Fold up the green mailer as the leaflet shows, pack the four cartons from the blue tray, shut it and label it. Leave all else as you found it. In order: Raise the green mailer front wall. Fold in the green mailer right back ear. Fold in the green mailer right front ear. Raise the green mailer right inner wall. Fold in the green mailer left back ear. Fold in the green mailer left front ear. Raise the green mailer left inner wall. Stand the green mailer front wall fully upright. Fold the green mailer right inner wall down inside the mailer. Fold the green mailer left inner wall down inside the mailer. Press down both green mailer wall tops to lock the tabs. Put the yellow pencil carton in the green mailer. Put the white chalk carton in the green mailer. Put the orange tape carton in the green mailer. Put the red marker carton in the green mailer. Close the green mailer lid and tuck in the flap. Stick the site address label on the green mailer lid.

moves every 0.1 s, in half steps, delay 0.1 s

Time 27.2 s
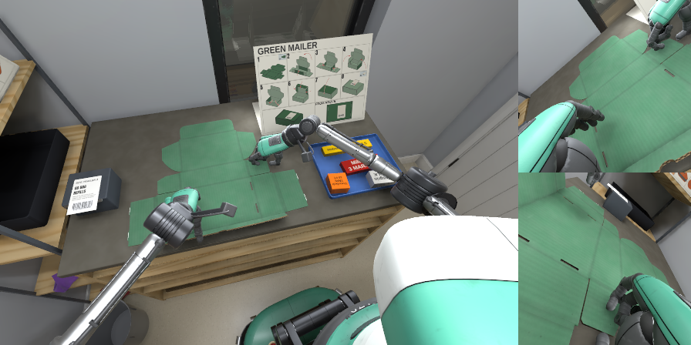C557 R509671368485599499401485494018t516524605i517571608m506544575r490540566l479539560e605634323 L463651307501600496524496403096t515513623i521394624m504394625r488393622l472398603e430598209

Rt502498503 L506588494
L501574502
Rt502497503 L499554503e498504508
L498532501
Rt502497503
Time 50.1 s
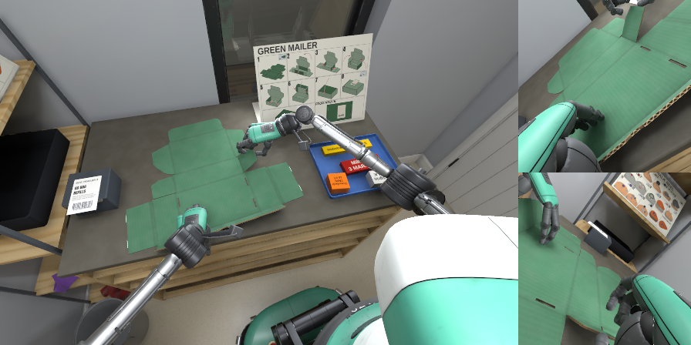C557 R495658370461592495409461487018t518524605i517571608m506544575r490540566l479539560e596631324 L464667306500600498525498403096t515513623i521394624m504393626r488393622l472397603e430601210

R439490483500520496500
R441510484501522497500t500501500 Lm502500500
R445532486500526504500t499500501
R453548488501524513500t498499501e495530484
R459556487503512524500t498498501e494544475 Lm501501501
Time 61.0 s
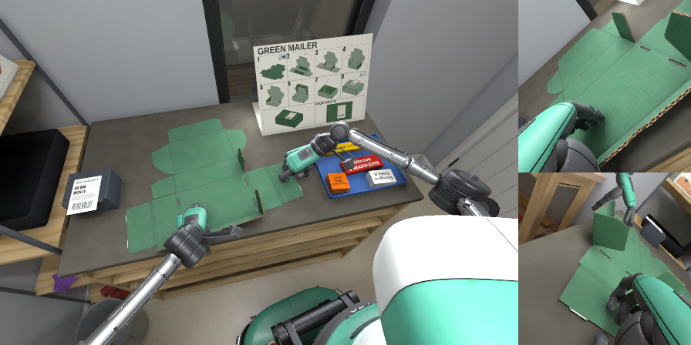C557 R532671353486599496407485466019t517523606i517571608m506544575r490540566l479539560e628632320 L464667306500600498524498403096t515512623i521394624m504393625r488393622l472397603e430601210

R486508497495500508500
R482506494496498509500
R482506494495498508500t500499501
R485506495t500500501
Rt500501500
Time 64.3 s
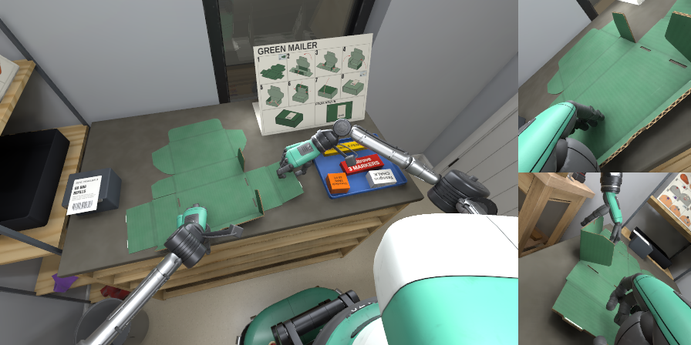C557 R529664352476597492409475467021t517521607i517571608m506544575r490540566l479539560e628633320 L464667307500600498524498403096t515512623i521394624m504394626r488393622l472397603e430601210

R491500496498500501500
Lm502504501
hold
hold
hold
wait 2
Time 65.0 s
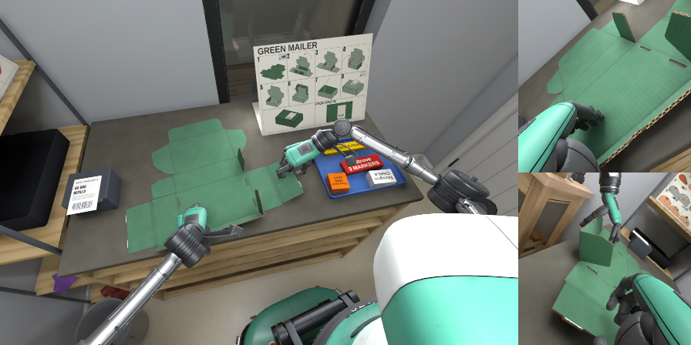C557 R528664352476597491409474467021t517521607i517571608m506544575r490540566l479539560e628633320 L464667307500600498524498403096t515512623i521394624m504394625r488393622l472397603e430601210

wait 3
R485484495497498507500
R479468492496498512500t501504499e495496503
R472462489493500516500e495498503
R469466488493500516500 Lm503503502
R483478491
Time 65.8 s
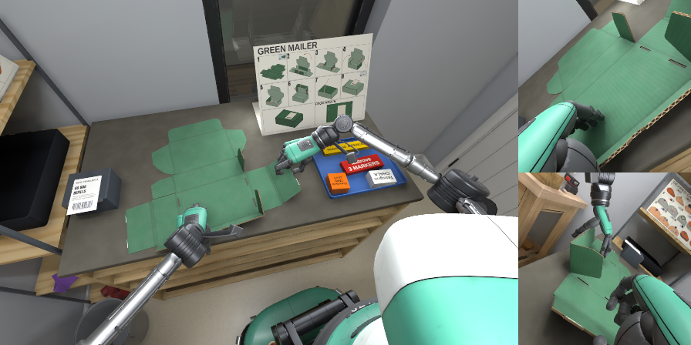C557 R524656350466593488412464468021t517521606i517571608m506544575r490540566l479539560e627632320 L464667306500600498524498403096t515512623i521394624m504394625r488393622l472397603e430601210

R503494501500500500500
R529524513504500491500t500501500
R544552518505500485500t499499500
R532568514504500484500 Lm501504501
R508564505503500486500t500499500
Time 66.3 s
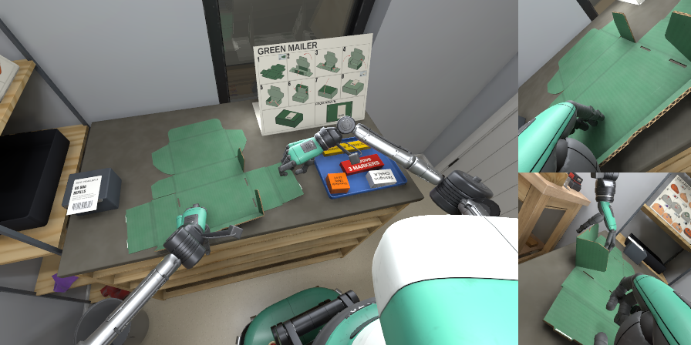C557 R530663352473596490410471467018t517524606i517571608m506544575r490540566l479539560e629632319 L464667306500600498524498403096t515512623i521394624m505394625r488393622l472397603e430601210

R480538494501500495500
R462508488499500503500
R462474488495500515500
R470450490491500524500e497502499
R473434490490500530500
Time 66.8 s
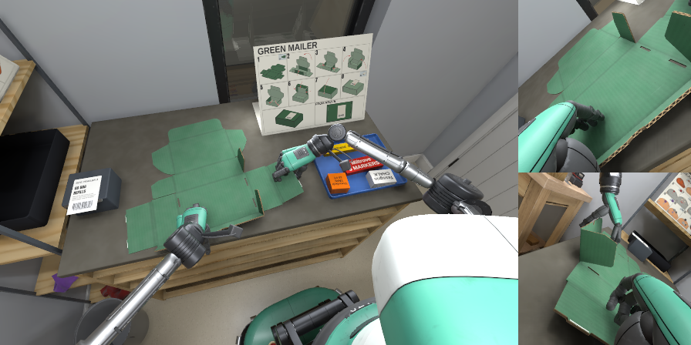C557 R523664350467594488412465467019t517523606i517571608m506544575r490540566l479539560e626635319 L464667306500600498524498403096t515512623i521394624m504394625r488393622l472397603e430601210

R474434492490500530500
R482458494493500519500
hold
R498498501498500501500 Lm501503502
Rt499500500
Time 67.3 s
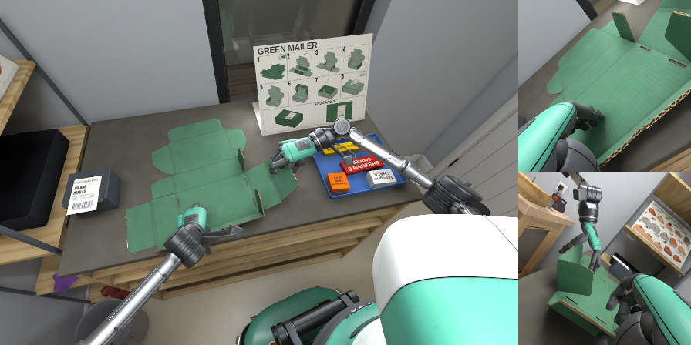C557 R520655348455588483418452469019t517523607i517571608m506544575r490540566l479539560e626636318 L464667306500600498524498403096t515512623i521394624m504394625r488393622l472397603e430601210

hold
hold
hold
Lm502503502
hold
Rt500501499
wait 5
Lm502502501
Rt501501500
hold
hold
hold
hold
Lm502502501
hold
hold
hold
Rt500501499
hold
hold
hold
Rt499501500
hold
hold
hold
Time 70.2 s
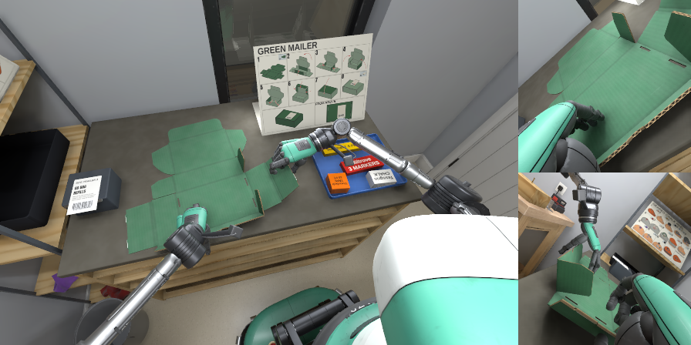C557 R520655348455587483418451470019t517523606i517571608m506544575r490540566l479539560e626636318 L464667306500600498524498403096t515512623i521394624m504394625r488393622l472397603e430601210

hold
Rt500500499
Rt501500500
hold
hold
hold
hold
Rt499500500
hold
hold
hold
hold
hold
Rt500501499
hold
hold
hold
hold
Rt501500500
hold
hold
hold
hold
hold
hold
Rt499500500
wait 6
Rt500501500
Ri500496500 Lm501502502
R502494503t501500500i500495500
R505490504i501495500
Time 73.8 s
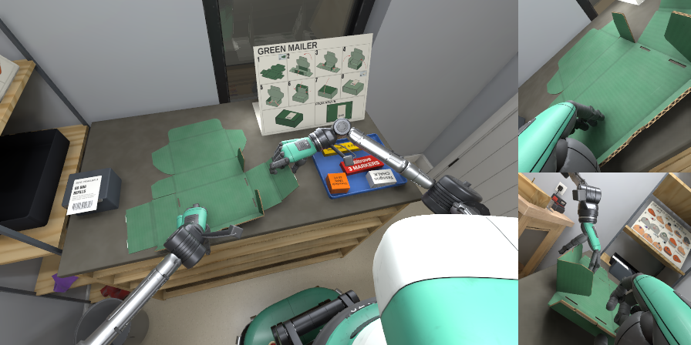C557 R520655348455587483418451470019t516523607i517570608m506544575r490540566l479539560e626636318 L464667306500600498524498403096t515512623i521394624m504394625r488393622l472397603e430601210

R505492504i501495500
R502498503i501495500 Lm502502501
R502502503t499500500i500495500
R505504504i500495500
R505504504i500494500
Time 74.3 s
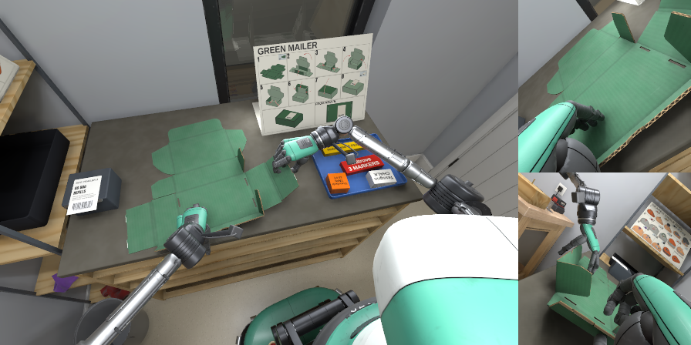C557 R521653349455587483418451470015t517522607i518561608m506544574r490540566l479539560e627636318 L464667306500600498524498403096t515512623i521394624m504394625r488393622l472397603e430601210

R505504504i501494500
R505504504i501494499
R505504504i501494499
R504504502t500504499i500498498m500500499l500500499
R498498501501500497500t501510497i501494496m500500497r500500498l500500498
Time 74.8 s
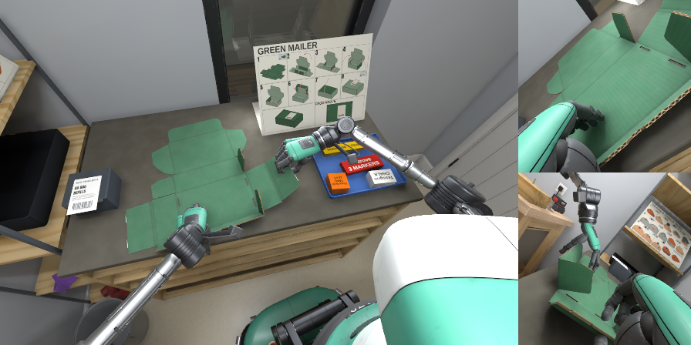C557 R523654349455587483418451470010t516522607i519552608m506543574r490540566l479539560e628636318 L464667306500600498524498403096t515512623i521394624m504394625r488393622l472397603e430601210

R481482495505500485500t502516494i503489492m500500497r500500497l501500497
R462466488511500472500t502517493i503488491m500500497r500500497 Lm502502501
R451460485514500466500i502492494m500500497r500500497l501500497
R451462485513500464500t502516493i503485491m500500497r500500497
R449466484513500464500t502515492i504483489m500500497r500500497l500500498
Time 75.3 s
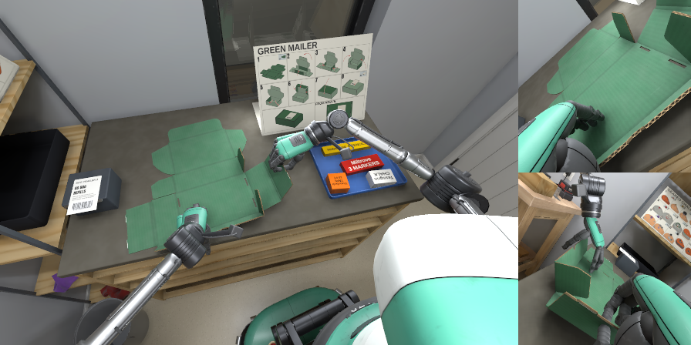C557 R516648347473596490410471467000t517534605i520549605m506544569r490540562l479539556e618627325 L464667306500600498524498403096t515512623i521394624m504393625r488393622l472397603e430601210

R446474484513500464500m500500497r500500497l500500498
R442480481513500464500t502515490i504483486m500500497l500500498e419442521
R441486480513500467500m500500497r500501498l500501498 Lm502503501
R438492479512500469500
R435500478511500472500i504483485m500501498r499501498l500501499
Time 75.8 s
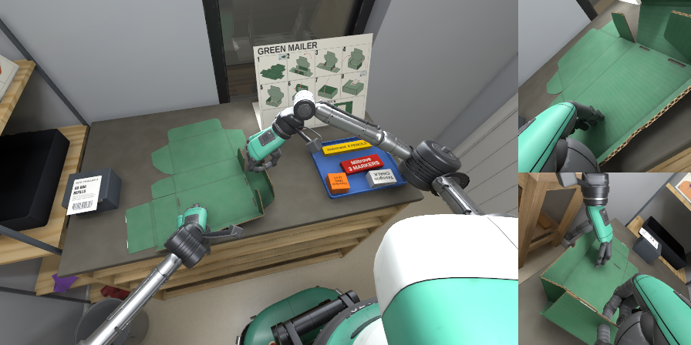C557 R503641343505600502406505466000t517534607i520548607m506544565r491540558l479540552e596612330 L464667306500600498524498403096t515512623i521394624m504393625r488393622l472397603e430601210

R435508478510500473500
R444512480508498479500
R465512488504498488500r500502499l500501499 Lm502504502
hold
hold
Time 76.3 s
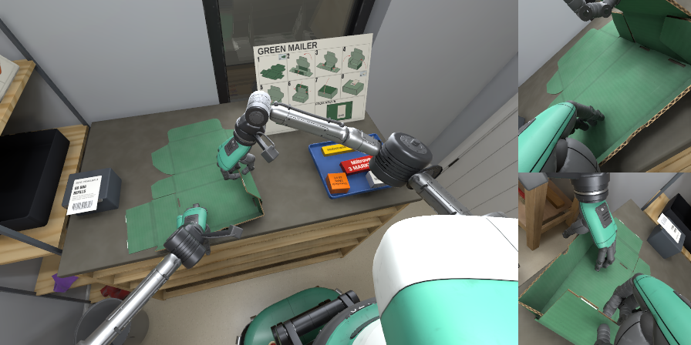C557 R491641338523597509409525467000t517534606i520549608m506545563r490542556l478541551e579606326 L464667306500600498524498403096t515512623i521394624m504393625r488393622l472397603e430601210

hold
hold
hold
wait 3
R534510514493500511500 Lm501505502
R567510525488500523500
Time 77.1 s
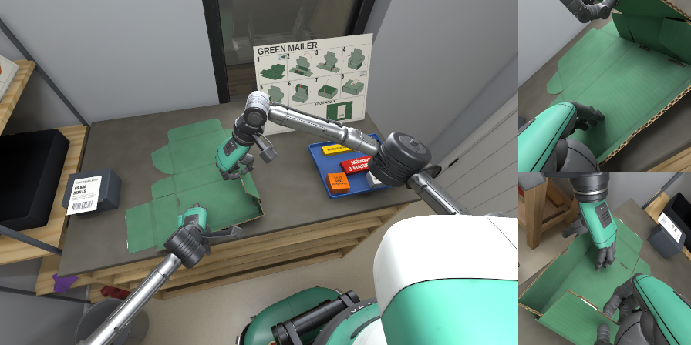C557 R491641338523597509409525467000t517534606i520549608m506545563r490543556l478542551e579606326 L464667306500600498524498403096t515512623i521394624m504393625r488393622l472397603e430601210

R585512533487498529500e619546519
R582516532485498530500t502514491i504482483e615546508 L502506496
R573524528486498532500e607550496 L506476480
R566530528486498532500 L509438469493502497500
R555524537488490523500 L506404480m500500499
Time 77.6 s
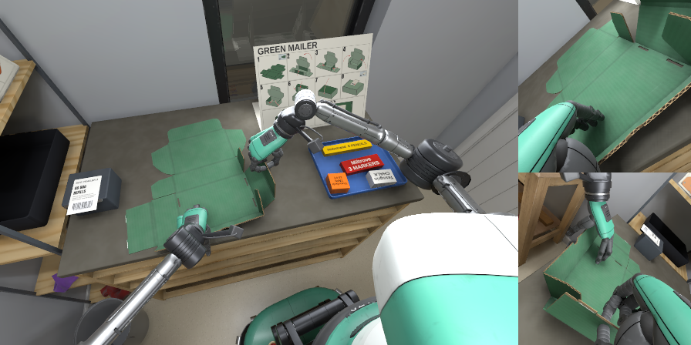C557 R510644346496600499406496466000t517534607i520548607m506545563r490543556l478542551e611619329 L465664304501600496524496403096t515512623i521394624m505397627r488393622l472397603e431600206

R546514549494482513500 L501396497497504499500m499497499
R538508559496478505500i504483485 L479410527502514499500m499496499
R532506560497476499500 L460434554507524500500
R528504562499476498500 L446460573510530501500
R528502562502476499500 L439480581512532500500e496488535
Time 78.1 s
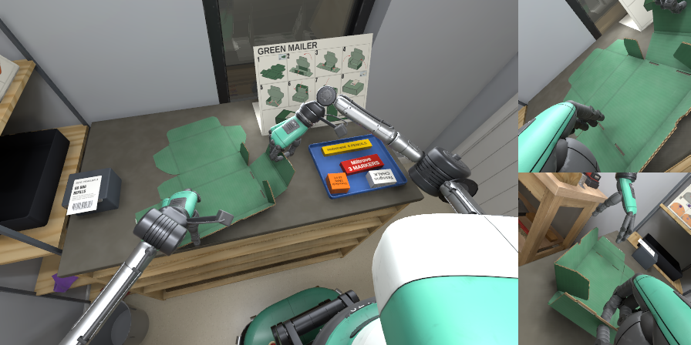C557 R520646357487599493414485452000t518534607i520548606m506545563r490543556l478542551e611620329 L461643308501600498515498401096t515512623i521394624m504394626r488393622l472397603e431597206

R530502561502476499500 L438492584513534499500e497490542
R529500555501476497500 L442492577514532501500e499494545
R518502534501486497500 L462496549510520501500
hold
R503502501
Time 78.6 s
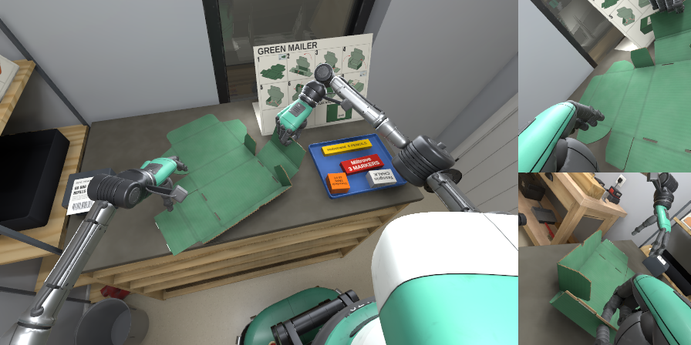C557 R527646372489599490425485436000t518534607i520548606m506545563r490543556l478542551e598612330 L446639328501600508487508401096t515512623i521394624m504394626r488393622l472397603e430595217

R502500499502500499500
L500500500
hold
hold
hold
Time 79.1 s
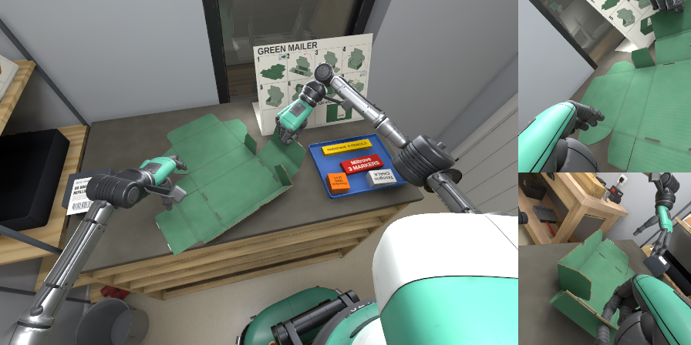C557 R527646372489599491425486436000t518534607i520548606m506545563r490543556l478542551e598612330 L447639328501600508487508401096t515512623i521394624m504394626r488393622l472397603e430595217

hold
hold
hold
hold
hold
hold
hold
hold
hold
hold
hold
hold
hold
hold
hold
Rt500514491i504483484
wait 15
Rt500512494i503486488
Rt499504503i500495503m500498508r500499502
Rt500487515i498520519m499502532r500494521l502494509
Rt498467517i500548519m497532556r498513555l503497535
Rt497459510i499551510m496556549r494554561l498525554
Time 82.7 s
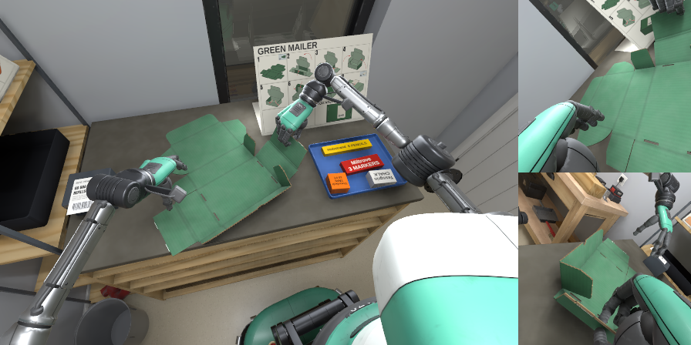C557 R527646372489599491425486436009t517527618i518559621m506542586r490536570l480537557e598612330 L447639328501600508487508401096t515512623i521394624m504394626r488393622l472397603e430595217

Rt499469502i504535499m499551526r497563540l490565540
Rt499485498i503514497m501528505r500545510l491558516
Rt500495499i502506499m501514500r502518499l496535496
Rm500509500r501511498l500513494
Rt500499500
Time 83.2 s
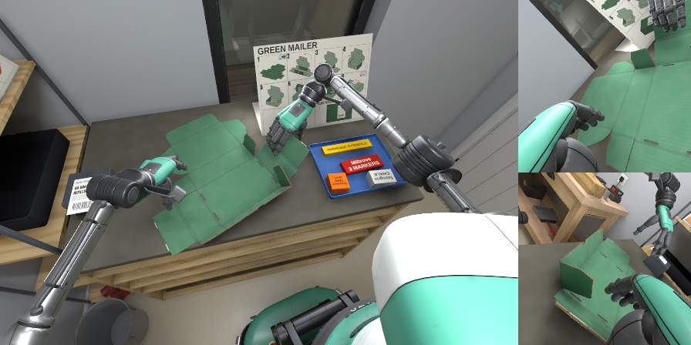C557 R527646372489599491425486436096t515489623i521606624m504604626r488603622l471601604e598612330 L447639328501600508487508401096t515512623i521394624m504394626r488393622l472397603e430595217

Rm500502500r500504499l501503498
Li499500500m500508500r500503500
Li497500500m500535493r500525500l501509504
Li495500500m501556471r501556483l504538504
Li495500500m502548455r502558458l507560482
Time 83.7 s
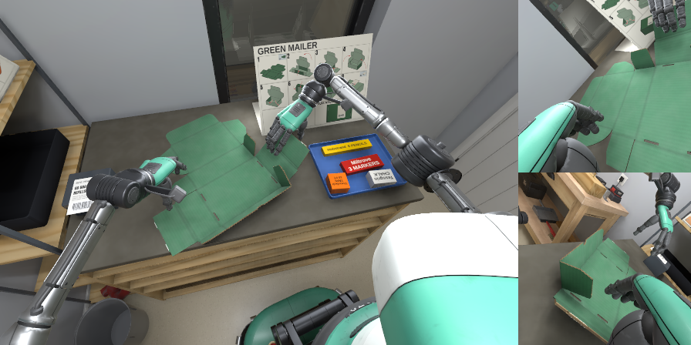C557 R527646372489599491425486436096t515488623i521604625m504606626r488607622l473602604e598612330 L447639328501600508487508401090t515512623i519394624m504420622r488411622l473405607e430595217

Lm502524463r502535447l505549457
Lr501510465l503521458
Lm500502493l500502475
Lm500500495r500499497
Lm500500496r500500498l500499496
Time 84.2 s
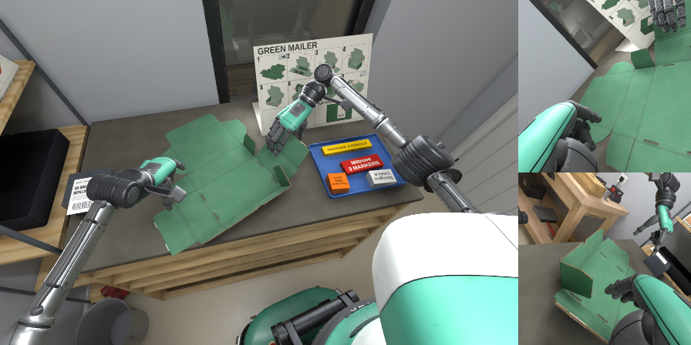C557 R527646372489599491425486436096t515488623i521604625m504606626r488607622l473602604e598612330 L447639328501600508487508401071t515512623i515394624m506457576r490460567l478461562e430595217

Ll501500498
hold
hold
R503452501 Lt500491502i500509502
R505410501500502500500 Lt500486502i500515502
R500416493502512499500 Lt500485499i500516497
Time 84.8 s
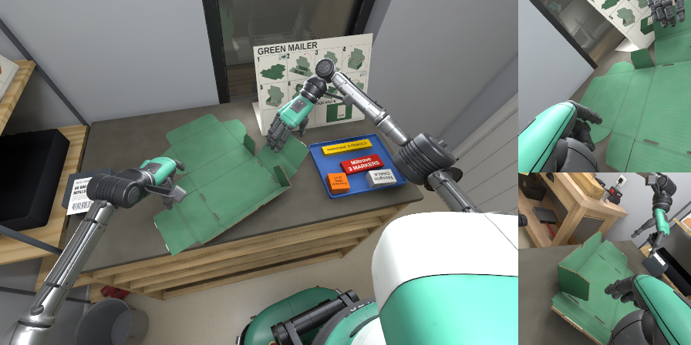C557 R528637372489599491425486436096t515488623i521604625m504606626r488607621l473602604e598608331 L447639328501600508487508401059t515504625i515403625m506457574r490460566l479461560e430595217

R496452481501524497500 Lt500489494i500512492
R494480475500534496500e559516502 Lt500490487i500511484
R494496471500538496500e564520498 Lt501490484i501510486
R491504470499538498500e558520495 Lt501490488i502510491
R490502468499538498500 Lt500492495i500499500
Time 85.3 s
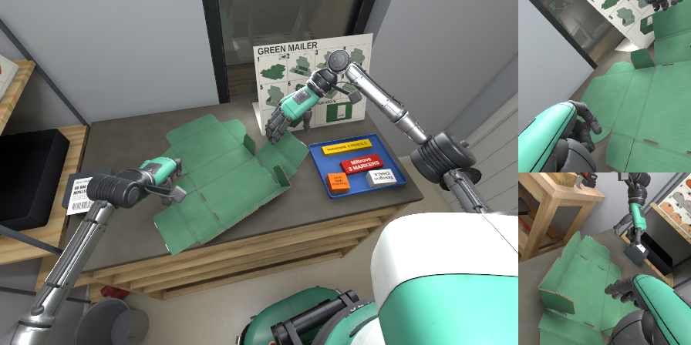C557 R526631366491599494410489458096t515488623i521604625m504606626r488607621l473602604e608610331 L447640328501600508487508401031t517486610i516423609m506457574r490460566l479461560e430596217

R490504468501538497500 Lt499494498i500503499m500500499r500500499l500499499
R491504470501538497500 Lt500498499i500503499m500499500r501500500l500499500
R491502470500538496500 Lt500497500i500502499m500500501
R491502470500538496500 L500500500t501500500i500502500m500500501
R491504470501538497500 Lt501493498i502509497m500500498r499500498l500500498
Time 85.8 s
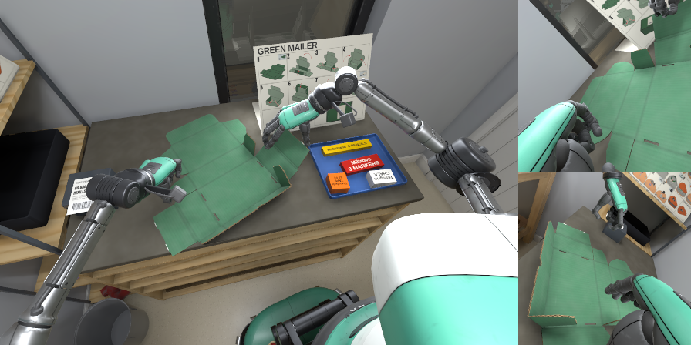C557 R524632358493600498400493495096t515488623i521604625m504606626r488607621l473602604e622613329 L447639328501600508487508401021t516478607i516427608m506456575r491460566l479460560e430595217

R491504470501538497500 Lt500501500i500502500m500500499r499500500l500501500
R490502468500538496500 Lt500498500i500502500
R489504470500538496500 L498502501500504500500t500501501i499497502m500500501
R486508469500538496500 L490522511502516499500
R485514467498538497500 L481542523503530498500t500501500
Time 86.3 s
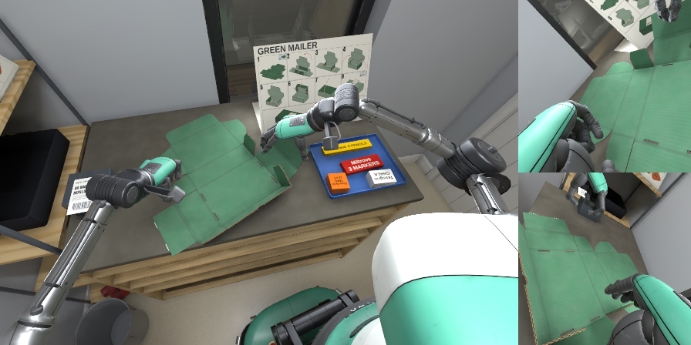C557 R521633350497600501405497531096t515488623i521604625m504606626r488607621l473602604e624612328 L446641328502600509482509402018t517476606i517430608m506456574r490460566l478461560e430596218

R480520467498538497500 L475552529503538498500
R478524467497538495500e474496507 L475552529503538498500
R477524465497538495500e467494508 L474550527506538499500
R477522465497538495500 L473550525506540499500
R478526464497538495500 L472550526504540500500
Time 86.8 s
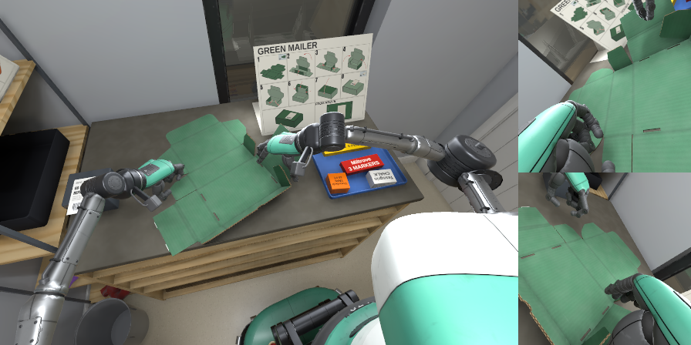C557 R515640341501600499422501562096t515488623i521604625m504606626r488607621l473602604e617612330 L439655336507599510450513414019t517477606i517430608m506456574r490460566l478461560e431602230

R478530467497538495500 L472552526504536500500
R481556472495532496500 L477562521504528500500e519528559
R483580480496526498500 L484566512503520501500
R489594490499514498500 L491552505
R496590498 L498534501
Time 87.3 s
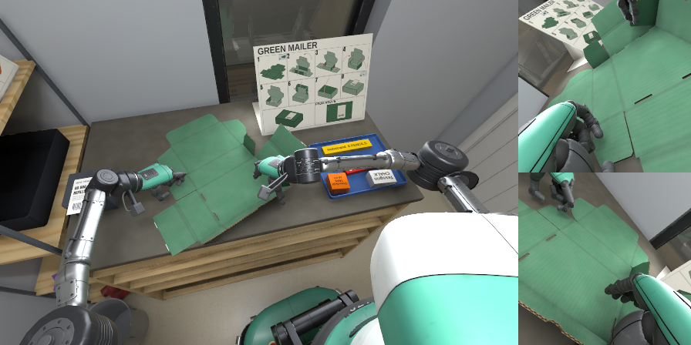C557 R511657335503600495440506580096t515488623i521604625m504606626r488607621l473602604e608619329 L434671340510599510432515428019t517477606i517430608m506456574r490460566l478461560e436610243

R500570500e505524492 L500516500500500500500
R500546500
R501524502
hold
hold
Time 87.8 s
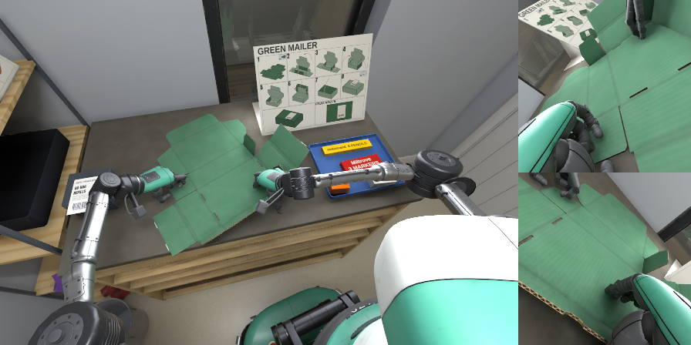C557 R511666334502600497440503580096t515487623i521604625m504606625r488607621l473602604e609622328 L434672340510599511432515429018t516476605i517430608m506456574r490460566l478461560e436611244

Lt501501502
Rm500501501
L505504504502500496500t502502502
Rt500501501 L507504508506500494500
L511504510508500493500
Rm501502501 L510504508506500494500
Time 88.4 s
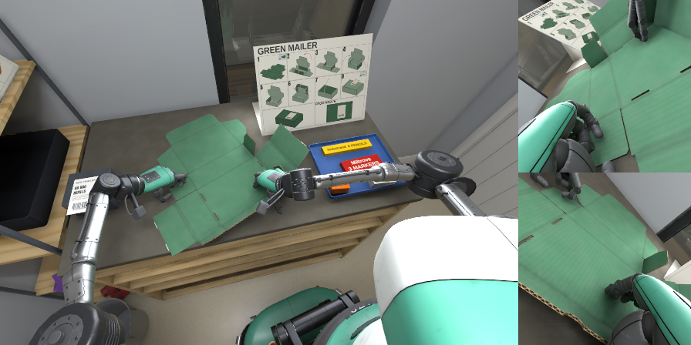C557 R510666334502600498440503580096t515487623i521604625m504606625r488607621l473602604e609622328 L435672341513598514432519429019t517478607i517430608m506456574r490460566l478461560e436612244

Rt500502501 L508504505504500495500
L505506504
hold
Lt501499500
L505506504
Rm501502500 L505502504t501498500
L505498504501500497500
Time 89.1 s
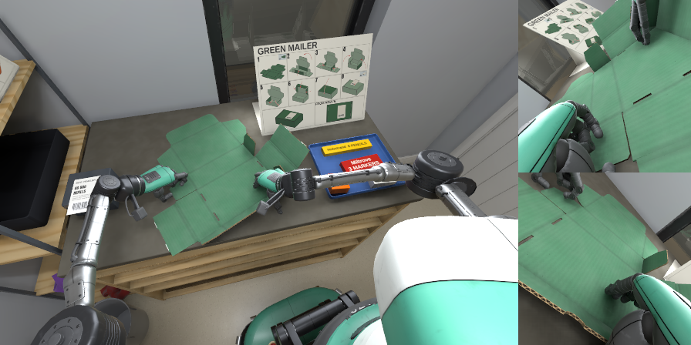C557 R511666334502600498440503580096t515487623i521604625m504606625r488607621l473602603e609622328 L436671342514598516432521429021t516479607i517430608m506456574r490460566l478461560e436612243

Rt501502500 L505490504502500496500
R499512503t501502501 L505484504504500495500t502497499
Rt501503501 L506478506506500491500t502496499
L506476506508500490500
L503474505510500489500t499500500
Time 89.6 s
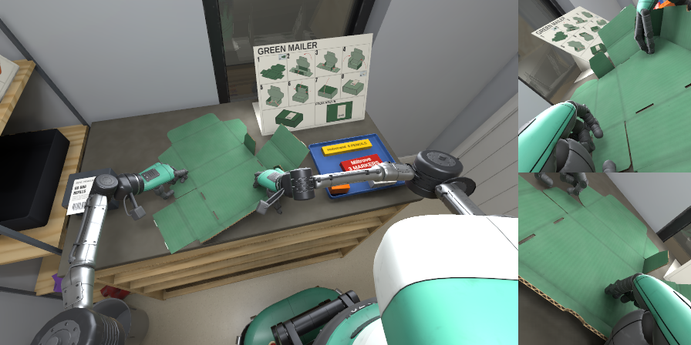C557 R511666335502600497441503580096t516488623i521604625m504608625r488607621l473602603e609622328 L438667343520596521434529431018t518476607i517430608m506456574r490460566l478461560e436612242

L506474506512500488500
Rm502500501 L503486505
hold
Rt499503500m502499501
Rt499502500
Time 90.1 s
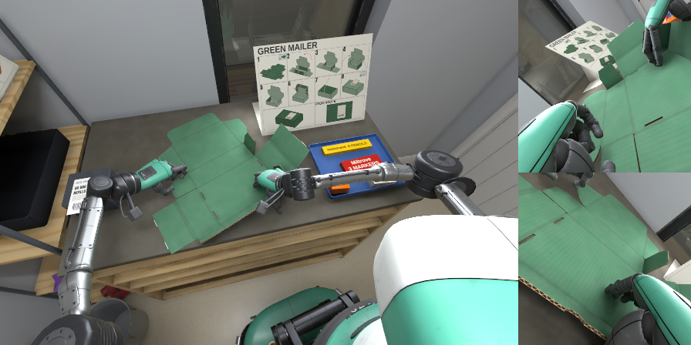C557 R510666335502600498441503580096t516487623i521604625m504608625r488607621l472602603e609622328 L439663343525593526435536433018t517477607i517430608m506456574r490460566l478461560e435613240

Rt499502500
Rt499500500m502497501
R501512502496500498500t499499499 L498502504
Rt500498499m501496501
Rm501495501
R500512500t500501500 L499502503
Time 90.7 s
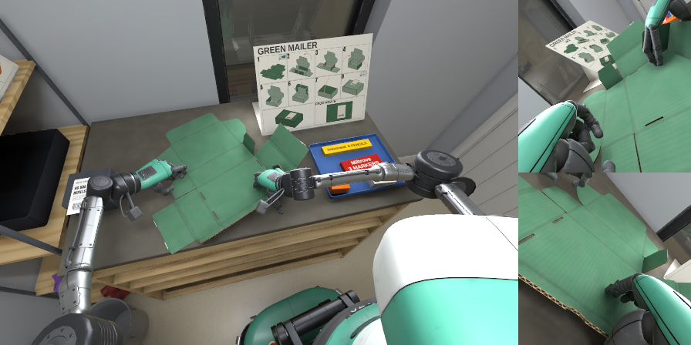C557 R510666335502600497441503581096t514483620i521604625m504609625r488607621l472603603e609622328 L438663344525593526435536433018t517477607i517430608m506456574r490460566l478461560e435613241

Rm501495501
R500512500t500502501
R500514500m501494501 L493508500496500505500
R500516500t500500501 L481520493487500513500
R502518499t500501501m501494502 L476530491481500519500
R502520499t500502500 L480538494481500519500e505488520
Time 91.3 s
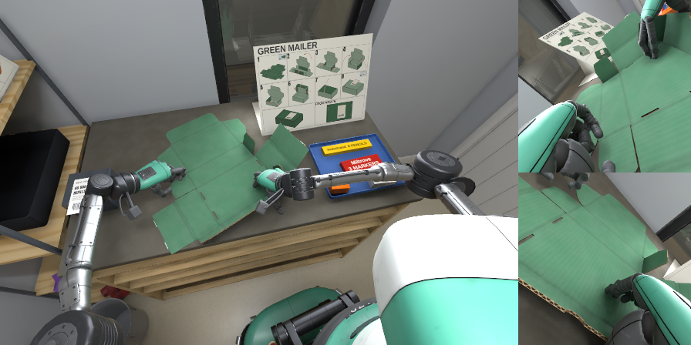C557 R510666335501600498441503581096t514482620i521604625m504607625r488607621l472603603e609622328 L436666342519596520433527431018t517477607i517430608m506456574r490460566l478461560e436612242

R502520499m500494502 L487538498487500513500e507494519
L494532501e506504513
Rt501502501m501493502 L497524502
Lt500501500
Rt501503501m501492502
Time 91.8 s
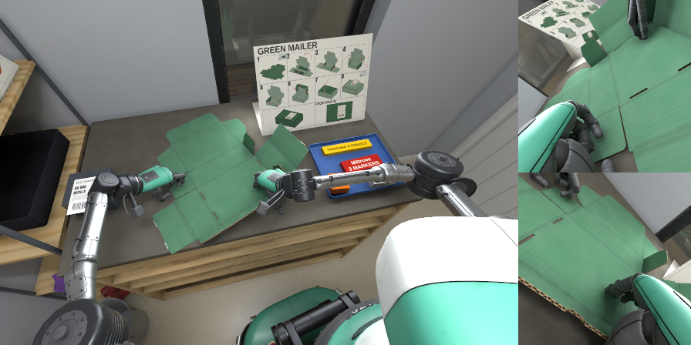C557 R510666335501600499441502580096t514481619i521604625m504608625r488607621l472603603e609623328 L433672341511599513432517429017t517476606i517430608m506456574r490460566l478461560e437611245

Rt500503501
Rm501491502
L503512505t499502502
L511508510
L514506512501502497500t499502502
Rm501490502 L513506513505502492500t500502502
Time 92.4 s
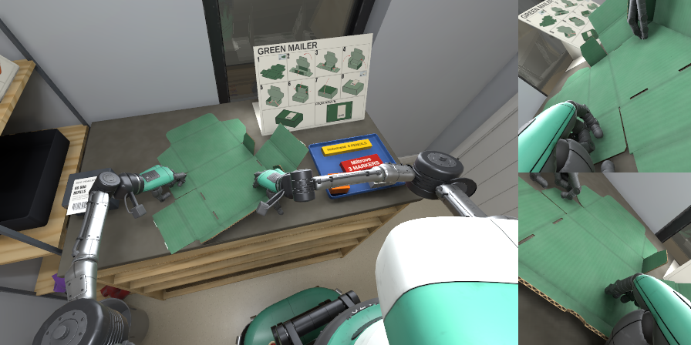C557 R510666335501600499441502580096t514482619i521604625m504608625r488607621l472603603e609623328 L434672342511599512432516429019t516477606i517430608m506456574r490460566l478461560e437611246

Rm501490503 L509504511511500487500
L507504508516500483500t501500501
L506506506516500483500
Rm502490502 Lt501498500
Rm502490502 Lt502497500
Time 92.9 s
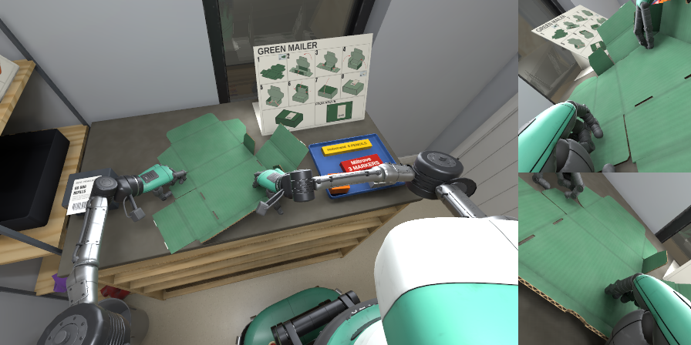C557 R510666335501600499441501581096t514481619i521604625m503607625r488607621l472603603e609623328 L436670343519596521434529431022t516480608i517430608m506456574r490460566l478461560e437614244

Rm502489502 L507512508501502497500t502496499
hold
Lt502495499
L508510505t501494498
L509506506
L509502506t502493498
Rt501503501 L510494508504500495500t502493498
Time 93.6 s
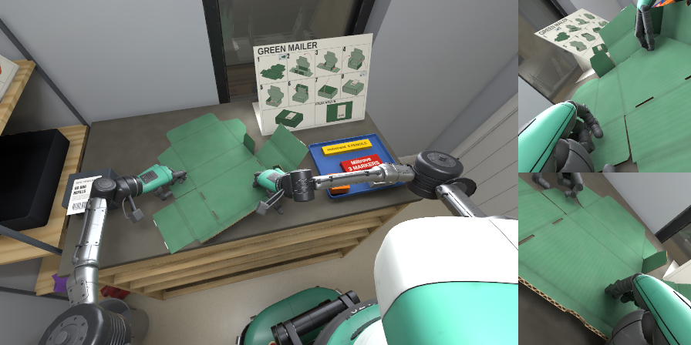C557 R510666335501600499441501581096t514481619i521604625m504607625r488607621l472603603e609623328 L436670343520596522434530431022t516480607i517430608m506456574r490460566l478461560e437614244

L511486507505500492500
Rm502489501 L511482507505500492500t503492498
Rm503489501 L511476507506500494500t503493498
L507474508506500494500t501500500
Rm502491502 L503480505504500495500t499504501
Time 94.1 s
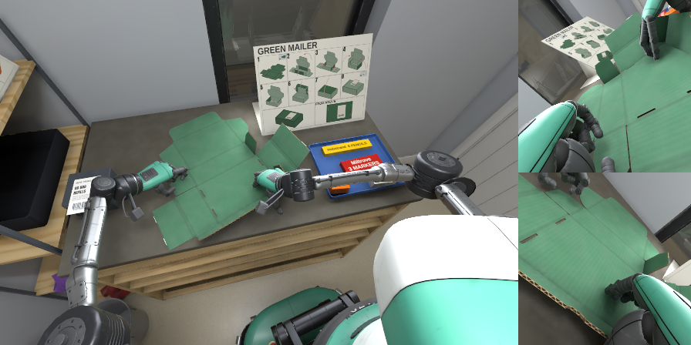C557 R510666335501600499441501581096t516482619i521604625m504604625r488607621l472603603e609623328 L438666345524593526435536433014t518472605i517430608m506456574r490460566l478461560e436614243

Rt499502501m501492502 L500492504
Rm501493502 Lt499503501
Rm501494502
Rt498502501
Rm501495503 L496506500496504505500
